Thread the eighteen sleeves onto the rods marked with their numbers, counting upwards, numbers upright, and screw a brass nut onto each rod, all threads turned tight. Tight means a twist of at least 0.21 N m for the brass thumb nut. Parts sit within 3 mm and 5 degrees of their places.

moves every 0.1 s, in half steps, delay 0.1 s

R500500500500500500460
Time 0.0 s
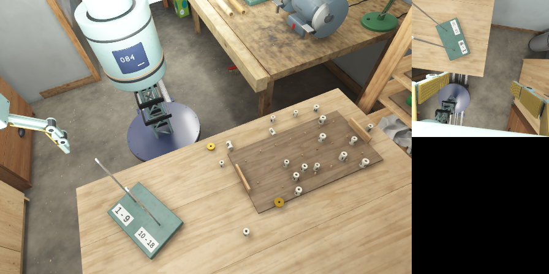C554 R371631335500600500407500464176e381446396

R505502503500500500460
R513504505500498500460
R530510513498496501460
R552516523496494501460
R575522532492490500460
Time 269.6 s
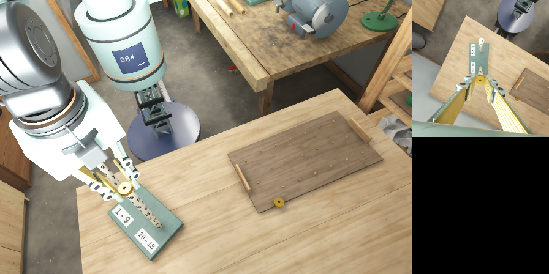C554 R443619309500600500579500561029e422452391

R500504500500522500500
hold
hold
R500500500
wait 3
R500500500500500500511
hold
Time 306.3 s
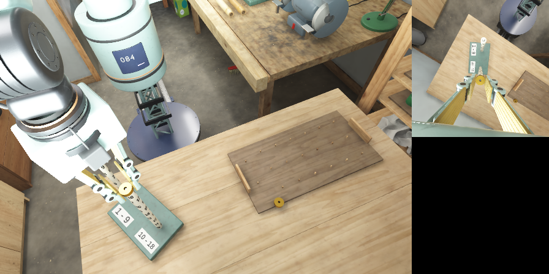C554 R443620309500600500572500569029e423453391

hold
R500500500500512500500
R500500500500524500500
R500500500500530500500
R500500500500528500500
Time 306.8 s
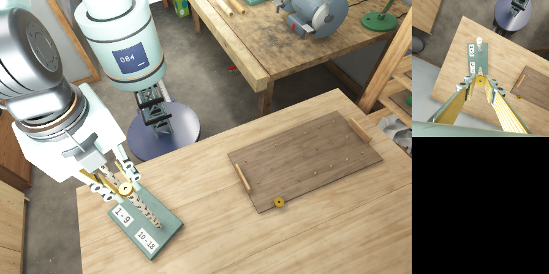C554 R443620309500600500581500559029e422453390

R500498500500516500500
R500498500500506500500
hold
hold
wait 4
R500496500500500500515
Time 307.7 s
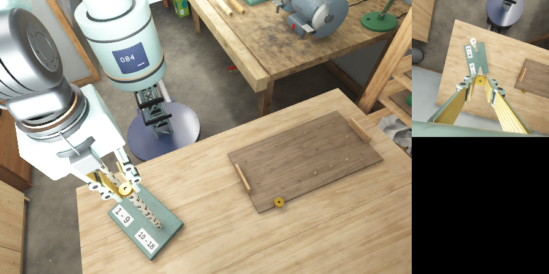C554 R443620309500600500586500550028e422453391

hold
hold
R500500500
hold
hold
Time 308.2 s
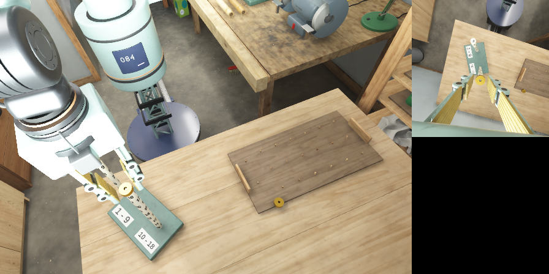C554 R443620309500600500586500550044e422453391

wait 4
R500502500
hold
hold
hold
R500492500
R500480500
R504460501
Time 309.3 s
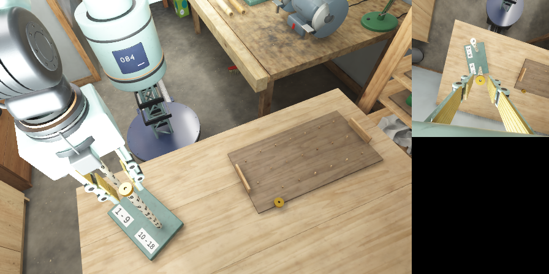C554 R443619309500600500586500550044e422452392

R512450503
R532460505500490500500
R552484508500476500500
R564512509502464500500
R565528511502458500500
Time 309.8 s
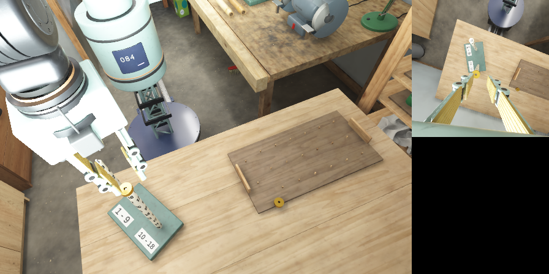C554 R449611310500600499582500557044e425449396

R562538509500454500500
R557536510500450500500
R555532509500450498500
R553532509499450498500
R550530508499450498500
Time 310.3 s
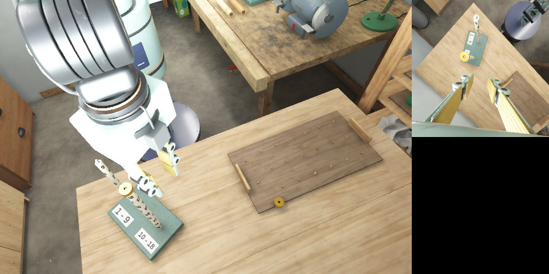C554 R467620313499600501545500589044e438455393

R547528509499452498500
R546528507500452498500
R546528507500450498500
R546526507500450498500
R543526508499450498500
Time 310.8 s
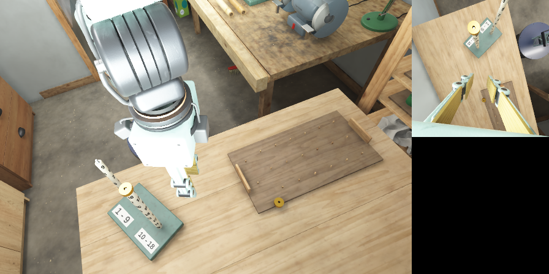C554 R480628315499600500499500600044e446461391

R541528508499452498500
R541526508500452498500
R544524506500450498500
R542526506500450498500
R541526508499452498500
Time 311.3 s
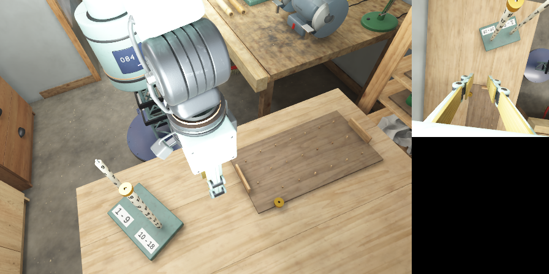C554 R490634316499600500458499591044e453465389

R541524508499452498500
R541524508498450500500
R542526506500450500500
R544526506500452498500
R542526506499452498500
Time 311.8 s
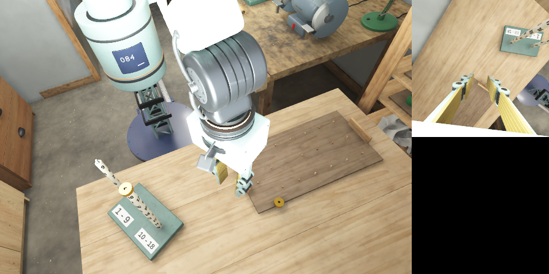C554 R503642319499600500418499557044e462472388

R543528508499450498500
R545526509500450498500
R544526506500450498500
R546528507499450498500
R548532507499452498500
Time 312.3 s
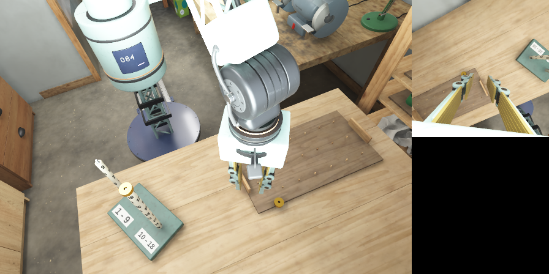C554 R515649320500600501401499513044e471479387

R548534507498452500500
R548540507500450500500
R547542509499450498500
R546550507499452498500
R544558506499452498500
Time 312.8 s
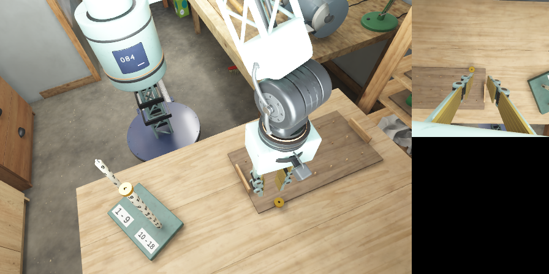C554 R526658322499600500404499471044e479487387

R539570507499454498500
R528574505499460498500
R518562502499476498500
R510548502
R502524500
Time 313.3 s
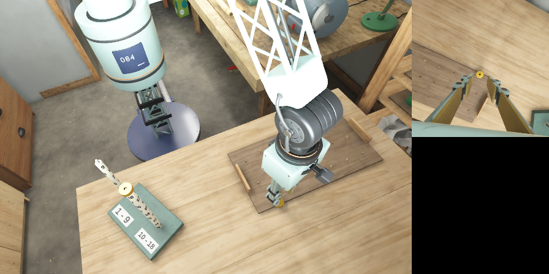C554 R536676324499600501422499437044e488502383

R500510500
R500502500
hold
hold
hold
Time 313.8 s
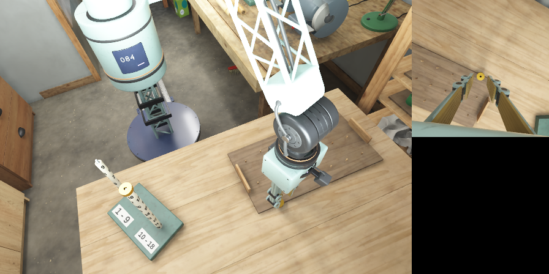C554 R536680324500600500422500437044e489504383

hold
hold
R498506500
R498516500
R500534500
R500544500
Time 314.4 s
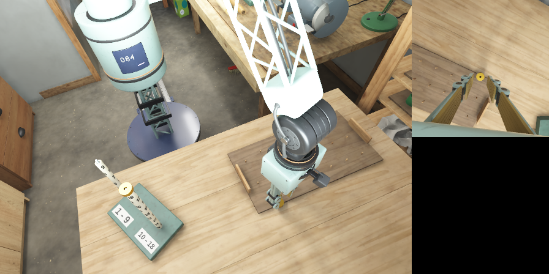C554 R536683324500600500422500437044e489507382

R500544500
R500532500
R500518500
R500510500
hold
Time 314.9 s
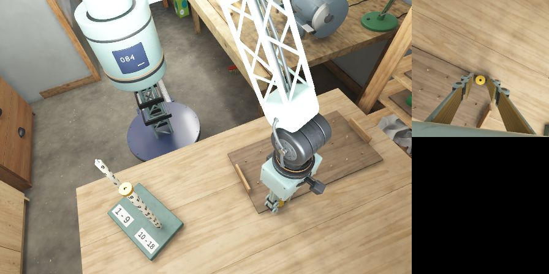C554 R536691324500600500422500437044e491512380

hold
R500498500500500500460
R500500500500500500460
R500500500500500500460
hold
R500500500500500500468
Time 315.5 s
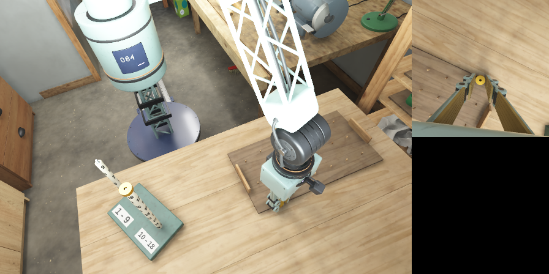C554 R536691324500600500422500437029e491512380

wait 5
R500490500
R500478500
R498454500
R494434501502498500500
R477414503502490500500
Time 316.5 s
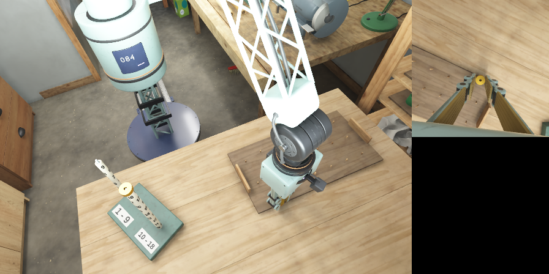C554 R536684324500600499422500437029e489505382

R458412502502482500500
R436420503502478500500
R419432503503474503500
R411440503503472503500
R408442505503470503500
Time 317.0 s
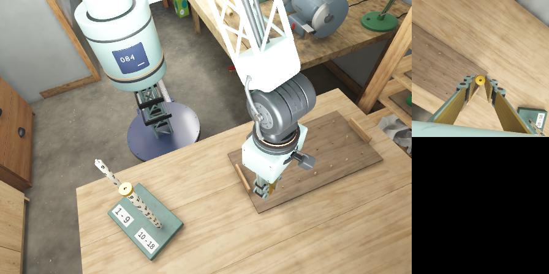C554 R520663325501600499436500423029e474484386

R408442505503466503500
R408442505501464504500
R410444505501464504500
R413444504503464505500
R415446504503462505500
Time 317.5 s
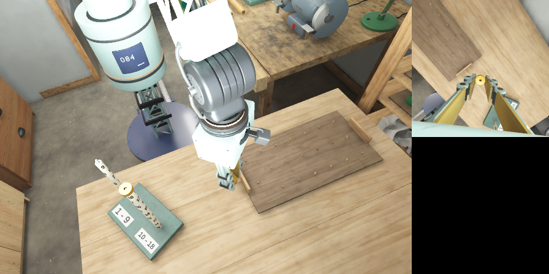C554 R496647326502600499464499407029e457467390

R415446504503462505500
R415446504501464502500
R415446504501464502500
R413446504501464502500
R411444503503464505500
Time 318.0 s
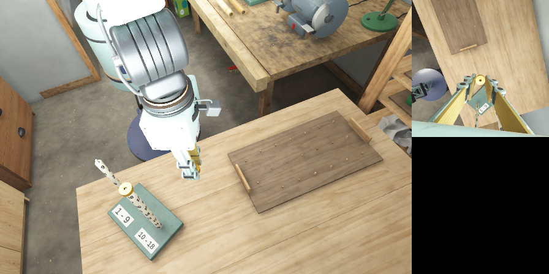C554 R473633328502600499498499400029e440454396

R409442503503464505500
R408444505501466504500
R406446504501468502500
R404448504501470502500
R404450504501474502500
